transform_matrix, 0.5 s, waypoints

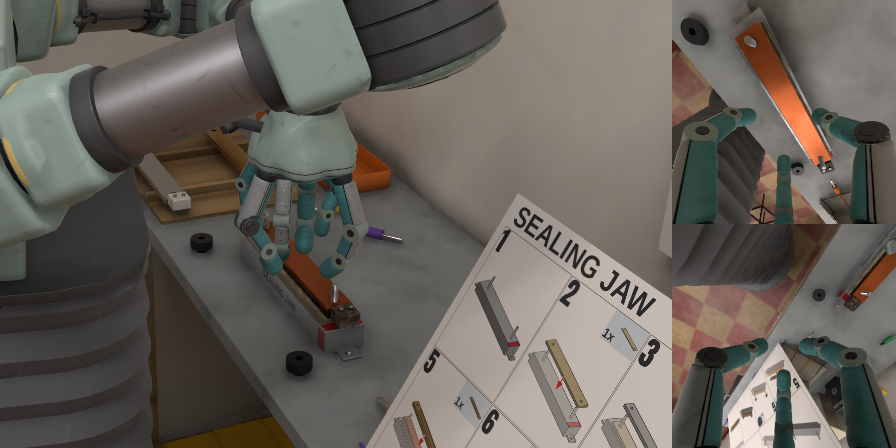R 352 -74 199, 0 0 -100, 97 24 0, 41, tips 0 -29 146, 25 14 146, -25 14 147. L 395 182 92, -1 0 -100, 98 21 0, 72, tips 0 44 147, 38 -22 147, -38 -22 147. Base. Camera 132 -972 688, 24 86 -44, 97 -25 4
right matrix: -0.243 0.970 -0.001 0.352 0.970 0.243 0.005 -0.074 0.005 0.000 -1.000 0.199; gripper: 0.041; thumb: 0.000 -0.029 0.146; index: 0.025 0.014 0.146; middle: -0.025 0.014 0.147
left matrix: -0.205 0.979 -0.005 0.395 0.979 0.205 0.005 0.182 0.006 -0.004 -1.000 0.092; gripper: 0.072; thumb: 0.000 0.044 0.147; index: 0.038 -0.022 0.147; middle: -0.038 -0.022 0.147
base: 0.000 0.000 0.000

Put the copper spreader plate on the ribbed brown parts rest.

right matrix: -0.242 0.970 -0.001 0.352 0.970 0.242 0.004 -0.074 0.004 0.000 -1.000 0.199; middle: -0.025 0.014 0.146
left matrix: -0.196 0.981 -0.003 0.394 0.981 0.196 -0.001 0.181 0.000 -0.003 -1.000 0.053
